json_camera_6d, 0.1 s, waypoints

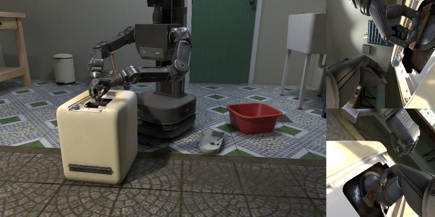R -333 -39 1351, 0 95 31, 10 31 -94, 0, tips 15 29 89, 17 46 91, 5 37 60, -8 33 53, -18 33 48. L -314 -58 1215, -44 83 -35, 89 45 -6, 2, tips 12 -32 105, 20 -47 105, 5 -47 105, -8 -34 55, -18 -33 50. Base. Camera 779, 0 -95 -31
{"right": {"position": [-0.333, -0.039, 1.351], "rotation": [0.995, -0.027, 0.096, 0.099, 0.314, -0.944], "gripper": 0.000, "thumb": [0.015, 0.029, 0.089], "index": [0.017, 0.046, 0.091], "middle": [0.005, 0.037, 0.060], "ring": [-0.008, 0.033, 0.053], "little": [-0.018, 0.033, 0.048]}, "left": {"position": [-0.314, -0.058, 1.215], "rotation": [-0.110, 0.337, 0.935, 0.891, 0.450, -0.058], "gripper": 0.002, "thumb": [0.012, -0.032, 0.105], "index": [0.020, -0.047, 0.105], "middle": [0.005, -0.047, 0.105], "ring": [-0.008, -0.034, 0.055], "little": [-0.018, -0.033, 0.050]}, "base": [0.000, 0.000, 0.000]}

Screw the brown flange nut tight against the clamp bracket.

{"right": {"position": [-0.333, -0.038, 1.352], "rotation": [0.996, -0.028, 0.088, 0.092, 0.309, -0.947], "gripper": 0.000, "thumb": [0.016, 0.038, 0.085], "index": [0.017, 0.037, 0.085], "middle": [0.005, 0.037, 0.056], "ring": [-0.008, 0.034, 0.051], "little": [-0.017, 0.033, 0.046]}, "left": {"position": [-0.314, -0.058, 1.215], "rotation": [-0.106, 0.332, 0.937, 0.895, 0.443, -0.055], "gripper": 0.003, "thumb": [0.012, -0.031, 0.104], "index": [0.020, -0.047, 0.106], "middle": [0.005, -0.047, 0.106], "ring": [-0.008, -0.034, 0.056], "little": [-0.018, -0.033, 0.050]}, "base": [0.000, 0.000, 0.000]}
